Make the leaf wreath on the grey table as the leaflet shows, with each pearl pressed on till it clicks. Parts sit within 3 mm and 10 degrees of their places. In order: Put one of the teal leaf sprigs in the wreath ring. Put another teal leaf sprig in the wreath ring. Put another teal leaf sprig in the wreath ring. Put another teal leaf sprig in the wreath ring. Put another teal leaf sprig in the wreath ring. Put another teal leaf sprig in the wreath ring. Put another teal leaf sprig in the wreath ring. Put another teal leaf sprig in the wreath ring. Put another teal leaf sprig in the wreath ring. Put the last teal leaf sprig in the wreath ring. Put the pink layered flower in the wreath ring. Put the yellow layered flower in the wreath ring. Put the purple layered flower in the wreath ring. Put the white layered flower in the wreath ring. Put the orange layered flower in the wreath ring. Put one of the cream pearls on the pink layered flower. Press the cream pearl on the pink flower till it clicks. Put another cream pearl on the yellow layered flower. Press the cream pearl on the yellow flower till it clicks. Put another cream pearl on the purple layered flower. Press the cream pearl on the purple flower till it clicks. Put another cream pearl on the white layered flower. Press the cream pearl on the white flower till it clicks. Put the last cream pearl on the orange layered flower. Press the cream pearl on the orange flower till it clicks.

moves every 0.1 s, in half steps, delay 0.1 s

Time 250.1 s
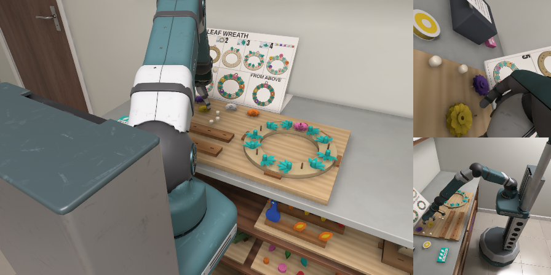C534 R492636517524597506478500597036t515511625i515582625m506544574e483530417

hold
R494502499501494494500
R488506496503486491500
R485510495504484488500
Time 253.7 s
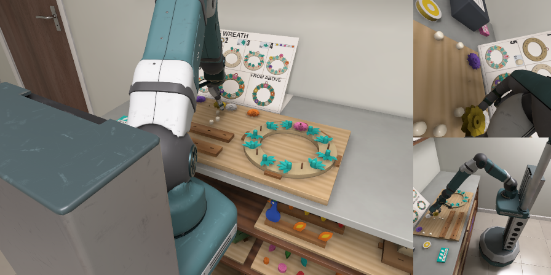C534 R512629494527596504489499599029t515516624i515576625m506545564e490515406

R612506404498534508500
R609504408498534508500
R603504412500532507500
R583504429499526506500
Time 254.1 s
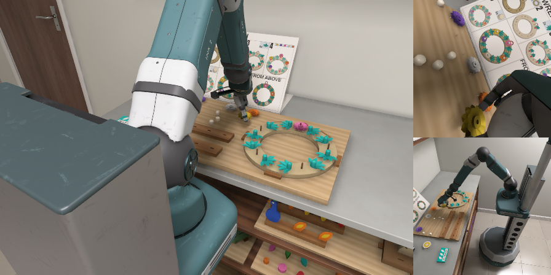C534 R530630477522598498511499599029t515516624i515576625m506545564e499509398

R558502453499518503500
R533502474498510501500
R517502486
R510500493
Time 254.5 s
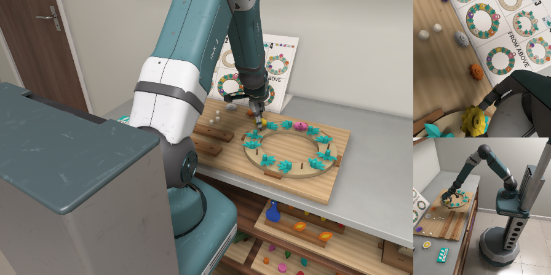C534 R538631471520598496519500598029t515516624i515576625m506545564e502508396

hold
hold
R502500499
hold
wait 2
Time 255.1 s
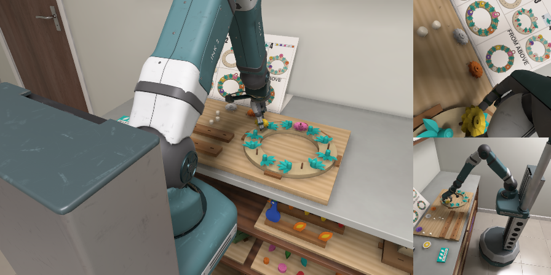C534 R539631470520598496519500598029t515516624i515576625m506545564e502508396

R501504502
R502508503
R501512502
R500514500
R500514500
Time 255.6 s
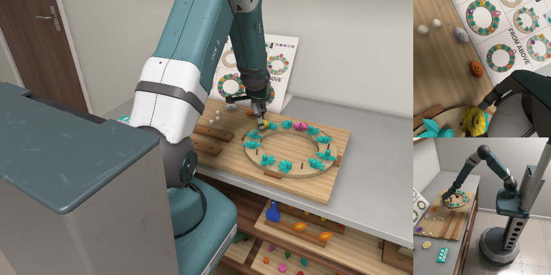C534 R539632470520598496519500598029t515516624i515576625m506545564e503510397

R500514500
R500516500
R500518500
R500514500
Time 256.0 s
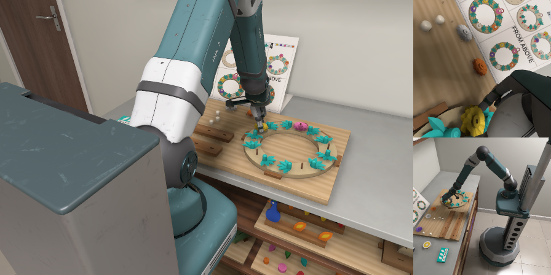C534 R539636471520598496519500598029t515516624i515575625m506545564e504512399

R500508500
hold
hold
Rt500505499i500495499
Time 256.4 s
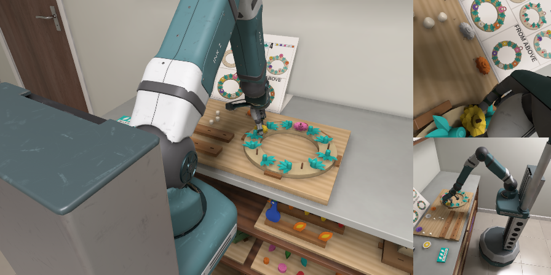C534 R539637471520598496519500598029t515516624i515575625m506545564e504512399

Rt500502500i500498500
Rt500499500i500501500
Rt500497500i500503500
Rt500495500i500505500
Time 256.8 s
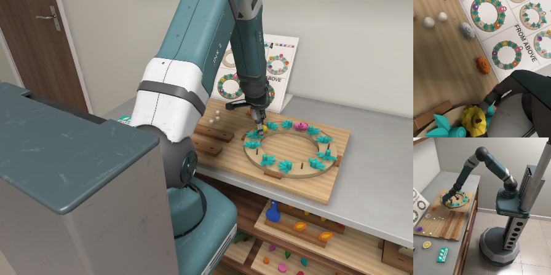C534 R539637471520598496519500598031t515515624i515577625m506545564e504512399

Rt500494500i500507500m500499504
Ri501506500m500500506
Rt501494500i501502500m500500506
Rt501494500m500500506
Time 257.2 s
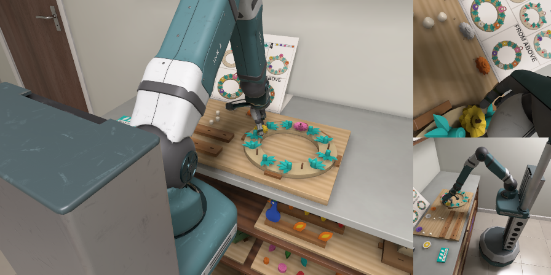C534 R539637471520598496519500598035t514513624i515583625m506544569e504512399

Rt501493500i500499500
R499498498t501493500
R499488498t501493500m500500501
R497476499t501493500
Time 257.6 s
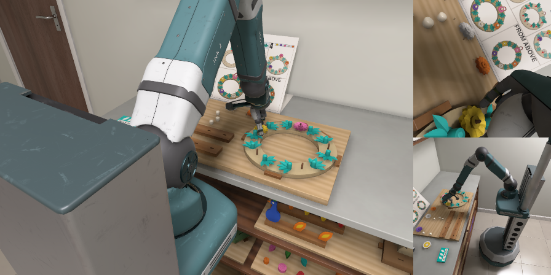C534 R539637471520598496519500598037t514511624i516583625m506544574e504512399

R494464506
R486458519501498502500t500502500
R467468545501492502500t500505500
R448484570500486500500
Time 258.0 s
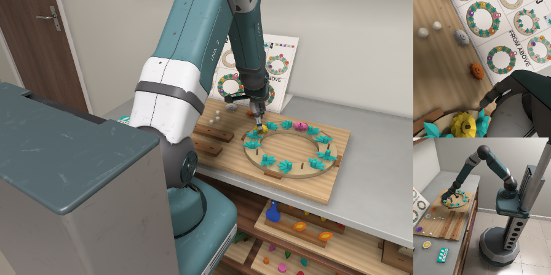C534 R537629473520598497518500598041t515507624i516582625m506544574e501509397

R432496590499484503500t500503500
R420498604499482503500
R414500610501482502500
R414500613501482502500
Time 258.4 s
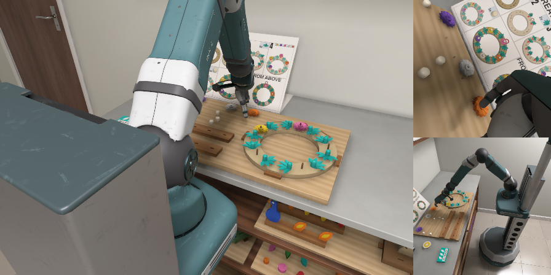C534 R522628493519598498506501600037t515511624i516582625m506544574e495516406

R413500612501484502500
R413500612502486503500
R413500612502486503500
R414500610501486502500
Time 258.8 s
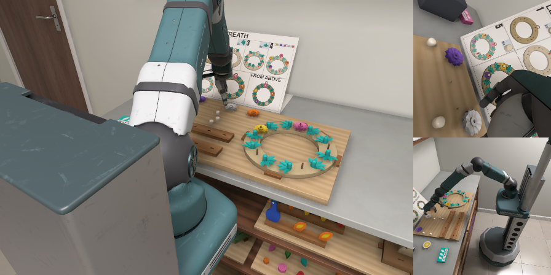C534 R505628517517599500495501600037t515511624i516582625m506544574e488530417

R422502601503488501500
R432506587504492502500
R453518559503494501500
R472530535
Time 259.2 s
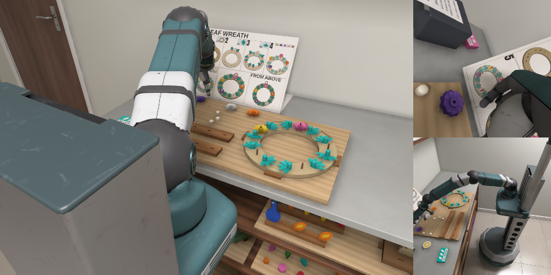C534 R490629537516599501487501599037t515511624i516582625m506544574e482550425

R488532515
R496524505
R498514501
R500508500
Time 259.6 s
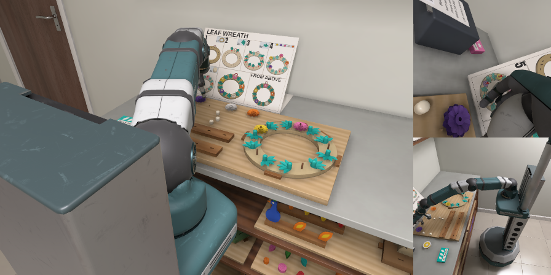C534 R488635540516599502486500599037t515511624i516582625m506544574e481557426

R500504500500500500500
hold
hold
hold
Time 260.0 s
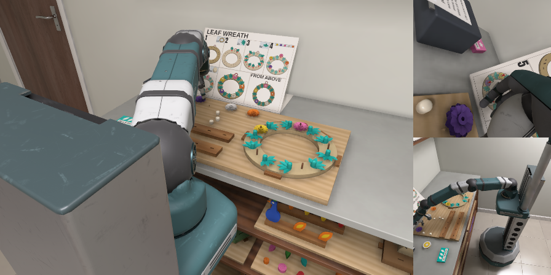C534 R488636540516599502486500599037t515511624i516582625m506544574e481557426

R494502499499504503500
R487506499499506506500
R486510497499506506500
R489512498501504504500
R494516499
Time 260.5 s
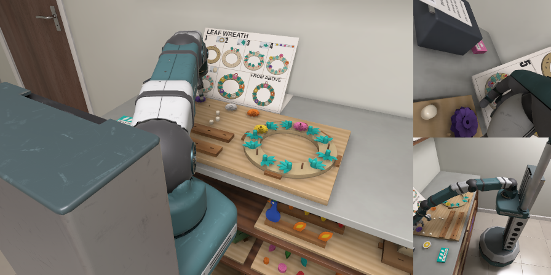C534 R485637540513599501489500599037t515511624i516582625m506544574e480558426

R499520498
R500518500
R500510500
hold
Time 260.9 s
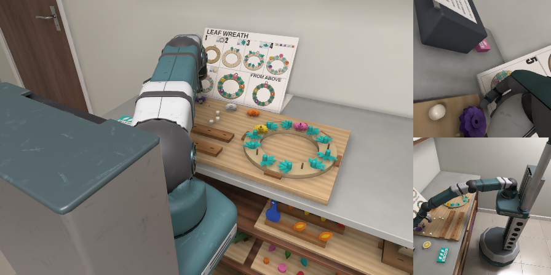C534 R485641539512599501490500599037t515511624i515582625m506544574e480560427

hold
Rt500504500i500495500
hold
Rt500504500i500495500
Rt500504500i500495500
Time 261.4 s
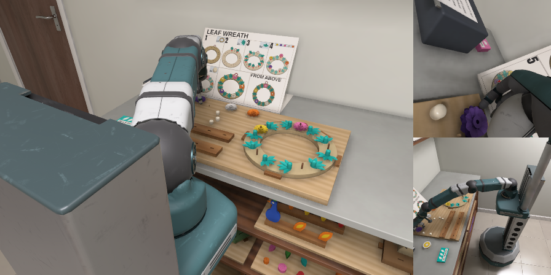C534 R485641539512599502490500599032t515514624i515579625m506544574e480560427

Rt500504500i500495500
Rt501500500i500499500
Rt500504500i500495500m500500499
Rt501506499i501494499m500500497
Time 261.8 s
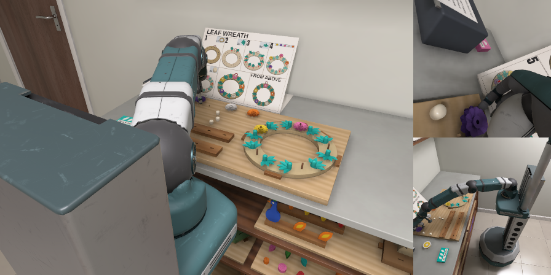C534 R485641539512599502490500599031t515515624i515577626m506544574e480560427

Rt500507499i501492499
Rt500507499m500500497
Rm500500497
Rm500500497
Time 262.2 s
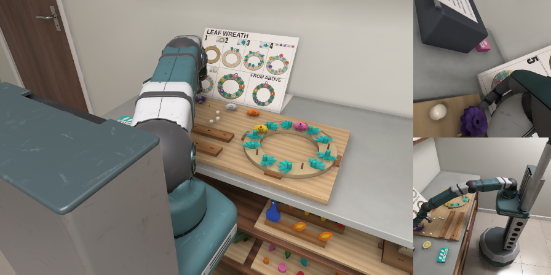C534 R485641539512599502490500599029t515516624i515576625m506544570e480560427

Rm500500497
R500496500
R500488500m500500497
R502472499
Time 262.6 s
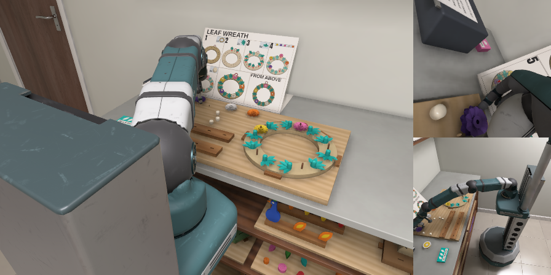C534 R485641539512599501490500599029t515516624i515576625m506544567e480559427

R502456499
R507450486500502500500
R516452466
R531466434500504500500
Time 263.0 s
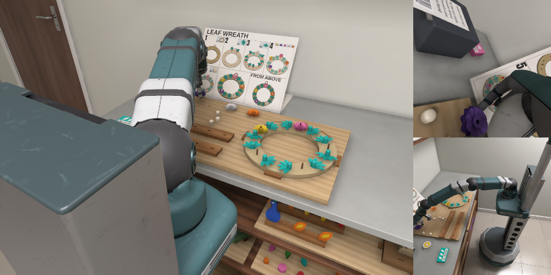C534 R486632537512599502490500600029t515516624i515576625m506544565e481547424

R544484402500506500500
R552496382499508498500
R556500373497510499500
R558502372497510499500
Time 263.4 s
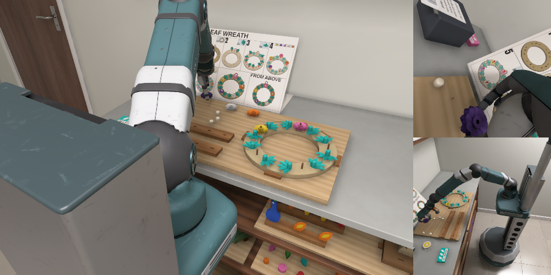C534 R496629513513599502496499600029t515516624i515576625m506544565e485523414

R559504371497512499500
R561504370497512499500
R562504371497514499500
R562504371499514498500
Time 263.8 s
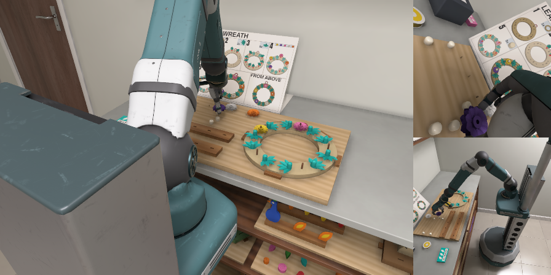C534 R506629489514599500504499600029t515516624i515576625m506544565e490509401

R564504370497516499500
R564504370497518499500
R564506370497520499500
R562504376499520498500
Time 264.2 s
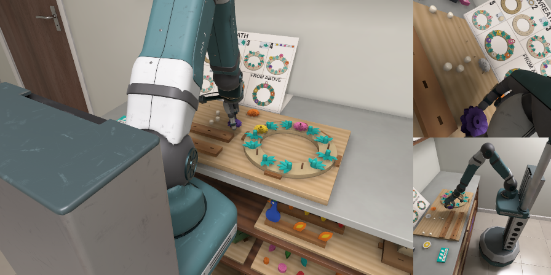C534 R518630462514599498517499599029t515516624i515576625m506544565e495501390

R560504383499520498500
R549504406497518499500
R535504439497512499500
R521502467497506499500
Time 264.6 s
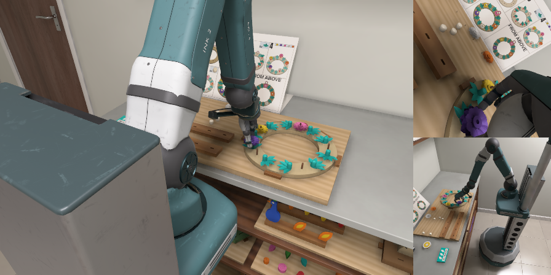C534 R528630440515599496530499595029t515516624i515576625m506544565e498497382

R512500482
R508500490500502500500
R507500496500502500500
hold
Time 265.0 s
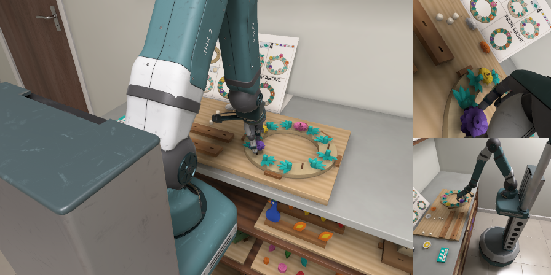C534 R530630437515599495532500595029t515516624i515576625m506544565e499497381

hold
Rt502507500i500493499m500501499
hold
hold
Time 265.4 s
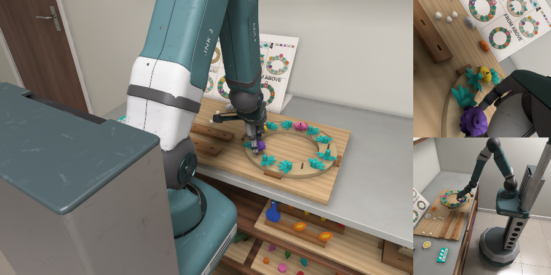C534 R530630436515599495532500595029t516516624i515576625m506545564e499497381

R500506500
R499510503
R499512503
R500514500t500507499
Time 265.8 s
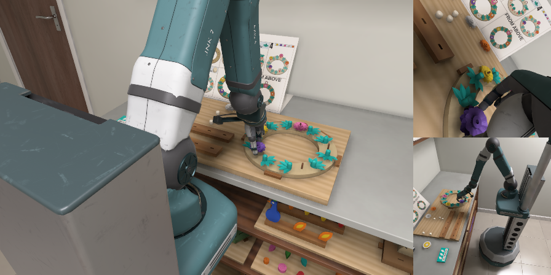C534 R530632437515599495532500595029t516516625i515576625m506545564e500498383

R500514500
R500514500
R500516500
R500516500
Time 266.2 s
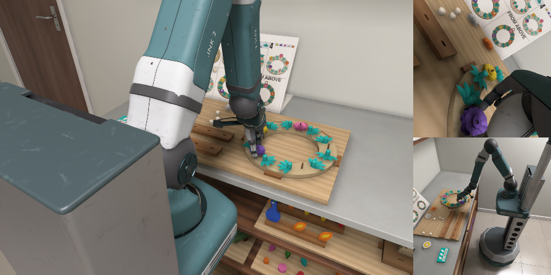C534 R530635437515599495532500595029t516516624i515576625m506545564e501500385

R500514500
R500508500
hold
Rt499507499
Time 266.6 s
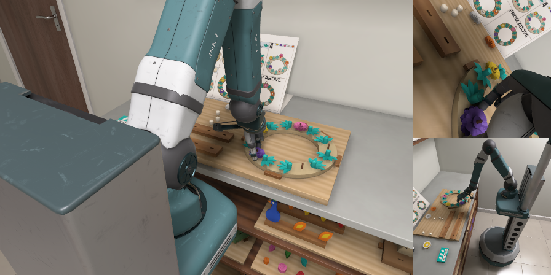C534 R530637437515599495532500595029t516516624i515576625m506545564e502501387

hold
hold
Rt500504500i500496500
R500502500t501500500i501500500
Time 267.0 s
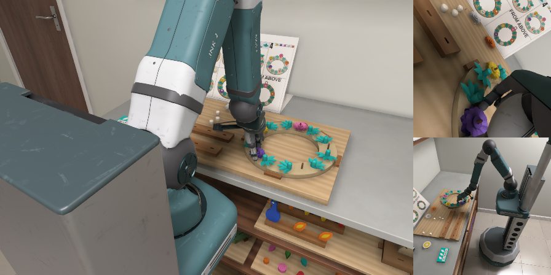C534 R530637437515599495532500595030t515516624i515576625m506545564e502501387

Rt501498500i500502500
Rt501496500i500504500
Rt501496500i500505500
Rt500497500
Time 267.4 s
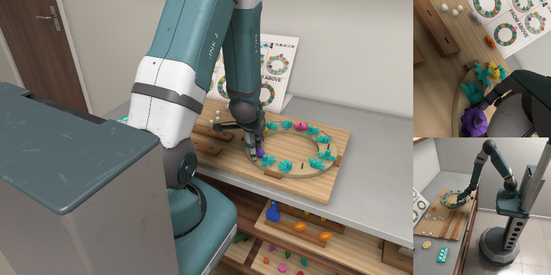C534 R530637437515599495532500595034t516512624i515578625m506545564e502501387

Ri500504500
Ri500505500
hold
Ri500505500
Ri500505500
Ri500505500
